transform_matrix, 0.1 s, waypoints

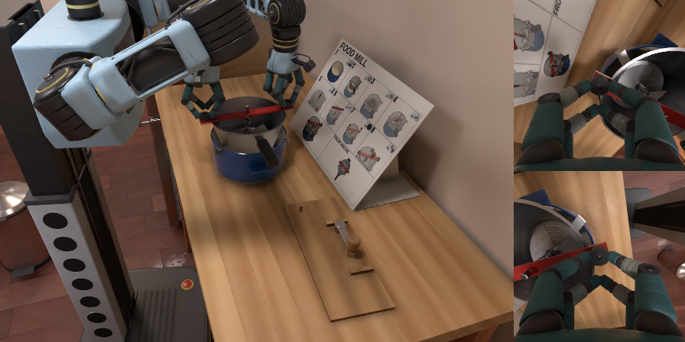R 269 49 181, 0 0 -100, -100 5 0, 19, tips 19 -17 130, 19 18 131, -19 6 127, -19 -4 126. L 471 90 180, 0 -1 -100, -78 -63 0, 19, tips 18 18 131, 19 -17 131, -19 -6 126, -19 4 126. Base. Camera 319 -849 680, 7 79 -61, 100 -9 0
right matrix: -0.050 -0.999 0.005 0.269 -0.999 0.050 0.001 0.049 -0.001 -0.005 -1.000 0.181; gripper: 0.019; thumb: 0.019 -0.017 0.130; index: 0.019 0.018 0.131; middle: -0.019 0.006 0.127; ring: -0.019 -0.004 0.126
left matrix: 0.629 -0.778 -0.001 0.471 -0.778 -0.629 -0.007 0.090 0.005 0.005 -1.000 0.180; gripper: 0.019; thumb: 0.018 0.018 0.131; index: 0.019 -0.017 0.131; middle: -0.019 -0.006 0.126; ring: -0.019 0.004 0.126
base: 0.000 0.000 0.000

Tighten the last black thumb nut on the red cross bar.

right matrix: -0.590 -0.807 0.001 0.279 -0.807 0.590 -0.001 0.045 0.000 -0.001 -1.000 0.183; gripper: 0.005; thumb: 0.018 0.009 0.117; index: 0.018 -0.022 0.105; middle: -0.019 -0.019 0.110; ring: -0.019 0.021 0.108
left matrix: 0.091 -0.996 0.000 0.481 -0.996 -0.091 -0.003 0.095 0.003 0.001 -1.000 0.181; gripper: 0.004; thumb: 0.018 -0.010 0.117; index: 0.019 0.022 0.106; middle: -0.019 0.019 0.110; ring: -0.019 -0.020 0.109
base: 0.001 0.000 0.000
